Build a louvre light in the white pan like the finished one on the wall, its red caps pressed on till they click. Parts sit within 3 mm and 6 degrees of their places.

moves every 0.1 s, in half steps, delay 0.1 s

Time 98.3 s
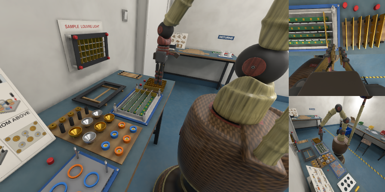C531 R529584433499600499533501594013e570436380

R543498591502496501500
R542498590503496499500
R541498592503496499500
R541500592503496499500
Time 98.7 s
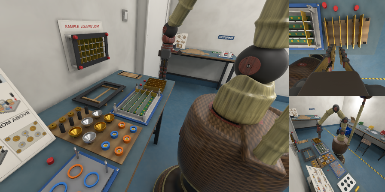C531 R538584453499600499531501595013e572440391

R540504589
R534524573503498499500
R524540554503498499500
R512542527503498499500
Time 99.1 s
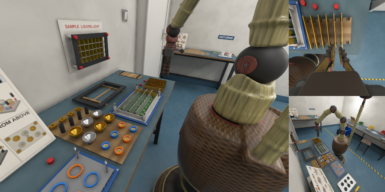C531 R545587471499600499529501596013e573446403

R503530508
R501514498
R502502496
hold
